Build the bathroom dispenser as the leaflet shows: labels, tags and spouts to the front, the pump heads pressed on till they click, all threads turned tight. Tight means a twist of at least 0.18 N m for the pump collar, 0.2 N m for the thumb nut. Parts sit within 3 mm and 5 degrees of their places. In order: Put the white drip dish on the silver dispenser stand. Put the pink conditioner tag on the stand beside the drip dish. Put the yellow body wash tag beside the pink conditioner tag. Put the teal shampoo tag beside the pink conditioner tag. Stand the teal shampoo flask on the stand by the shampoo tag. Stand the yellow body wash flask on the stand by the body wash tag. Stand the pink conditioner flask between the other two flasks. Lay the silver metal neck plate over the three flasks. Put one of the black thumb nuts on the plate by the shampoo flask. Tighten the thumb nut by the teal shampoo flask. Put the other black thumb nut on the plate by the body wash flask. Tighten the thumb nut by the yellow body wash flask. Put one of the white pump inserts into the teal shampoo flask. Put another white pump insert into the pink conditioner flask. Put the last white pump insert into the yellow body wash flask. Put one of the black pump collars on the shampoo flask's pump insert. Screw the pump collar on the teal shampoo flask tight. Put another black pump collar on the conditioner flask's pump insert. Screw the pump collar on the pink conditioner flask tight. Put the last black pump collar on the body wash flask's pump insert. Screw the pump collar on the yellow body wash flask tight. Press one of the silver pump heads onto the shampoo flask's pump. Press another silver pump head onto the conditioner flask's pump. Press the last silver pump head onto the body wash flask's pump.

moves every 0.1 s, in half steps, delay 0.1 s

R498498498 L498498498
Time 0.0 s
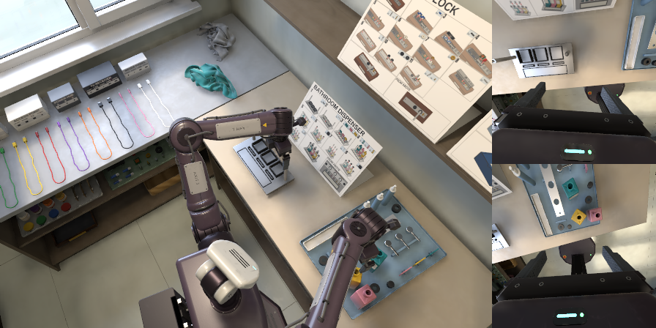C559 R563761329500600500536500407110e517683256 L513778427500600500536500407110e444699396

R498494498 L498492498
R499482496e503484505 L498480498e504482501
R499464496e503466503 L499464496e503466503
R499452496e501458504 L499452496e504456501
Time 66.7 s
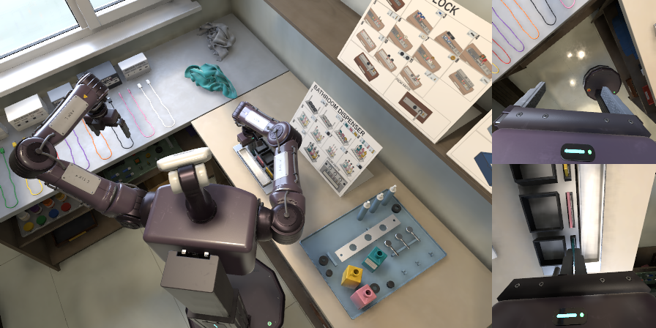C559 R485841476500600500415500447003e517738416 L359760444500600500599500487110e352681368

R503500497
hold
hold
R503500497500500500511
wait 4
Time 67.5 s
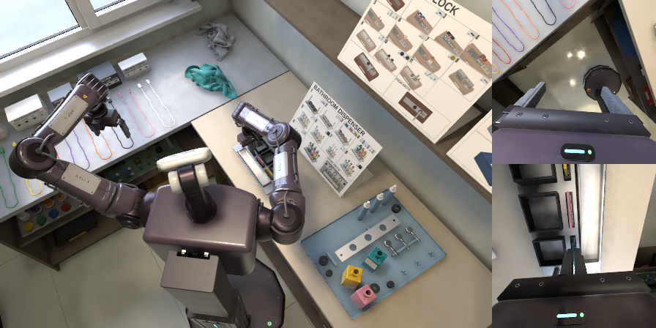C559 R486841476500600500415500447011e517738416 L359760444500600500599500487110e352681368

hold
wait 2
R503482497
R506462493502502500540
R522446476508508500540e568468497
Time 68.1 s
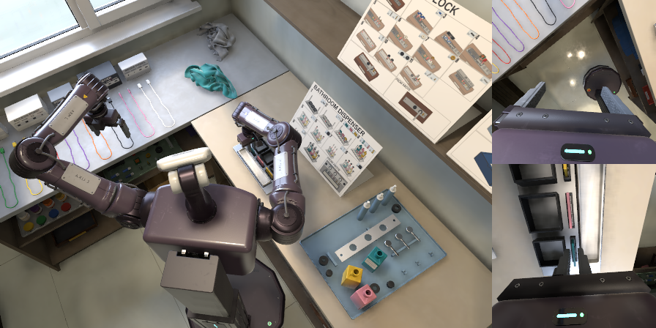C559 R486839476500600500415500447014e520735416 L359760444500600500599500487110e352680368

R543434456514514501540e611464482
R558430441518518502540e631466466
R564432432522520503540e628466451
R568436427521522505540
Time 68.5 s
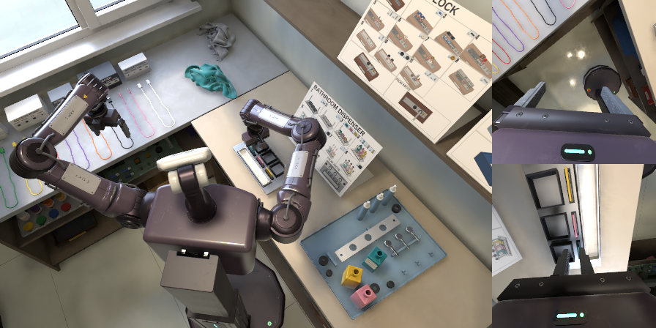C559 R495825466500599512410505458034e548726408 L359759444500600500599500487110e352680368

R571440420520524504527
R576446417517524506500
R579454413513526507500
R582464408506526508500
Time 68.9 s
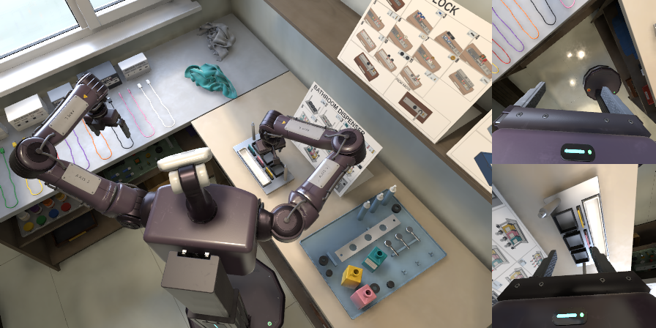C559 R511812448500596527403507476068e572722388 L359760444500600500599500487110e352681368

R585474404502526509500
R585482402498526508500
R585490402492528506500
R586496400488528508500
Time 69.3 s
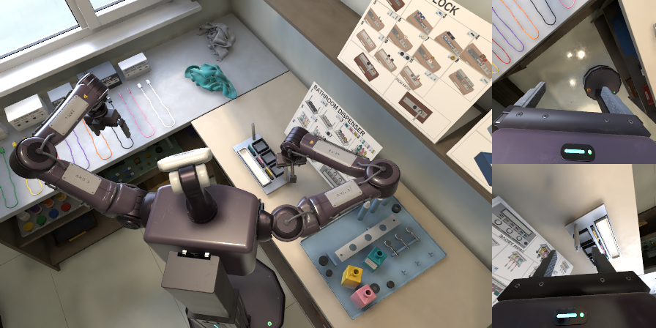C559 R529806427500596530400501496068e587727359 L359760444500600500599500487110e352680368

R584500400488528508500
R573500412490524506500
R559502429491518504500
R550500440491516502500e490518424 Le501502504
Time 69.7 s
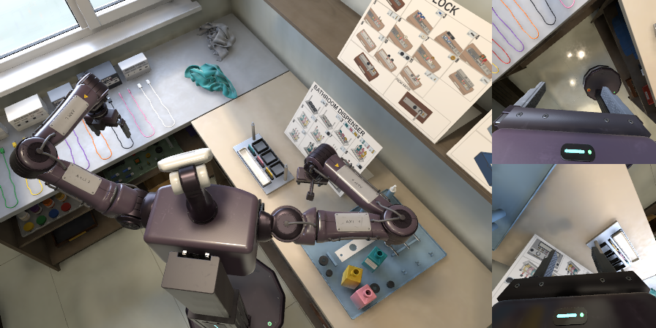C559 R546805407500597523401496516068e589737331 L360759444500600500599500487110e352680368

R553500436491518504500e485502419
R567500421491522504500e472488395
R581498405491526504500e456468384 Le499500504
R584498398489528504500e447442390
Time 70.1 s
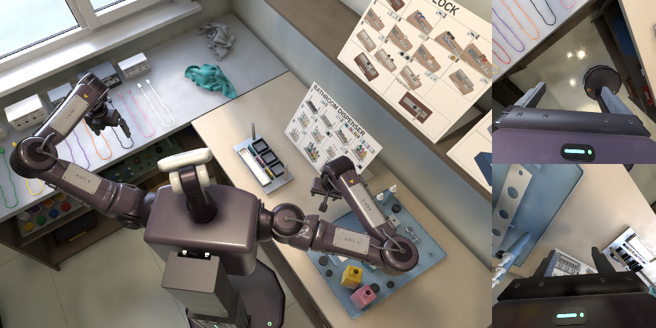C559 R559805392500599517405494531068e582734307 L359760444500600500599500487110e352681369

R584496400489528504500e441426409
R584496402489528502500e437414433
R583498404489528502500e441414454
R583496404489528502500e448438466
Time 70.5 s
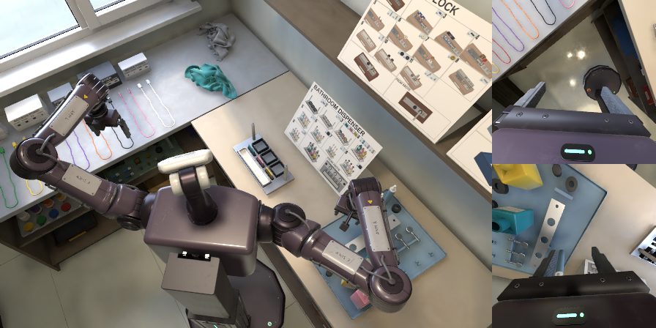C559 R578805369500600509414495551068e567716291 L360759444500600500599500487110e352681369

R583496404492528500500e457466472
R578498409492526500500e471482481
R565502420492522500500e485488493
R540518448494514501500
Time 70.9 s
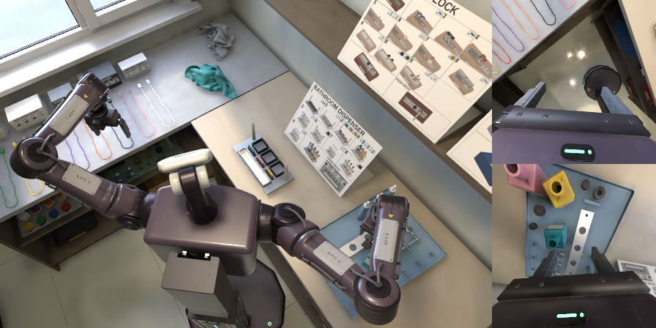C559 R596804348500600502427498568068e560710287 L359759444500600500599500487110e352681369

R520528474496506499500
R506526491
R500518498
R498510500
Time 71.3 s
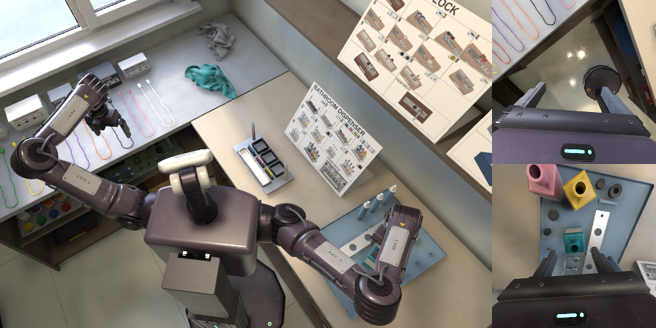C559 R600810343500600500430500571068e561711288 L360760444500600500599500487110e352681369

R498504498
hold
hold
hold
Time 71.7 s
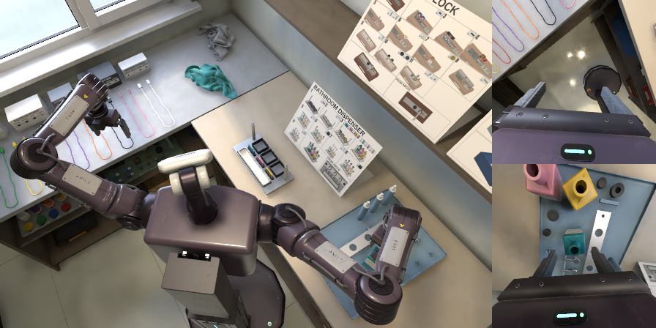C559 R600811343500600500430500571068e562711288 L360760444500600500599500487110e352681369

hold
R498500500
R496500499
R496500499
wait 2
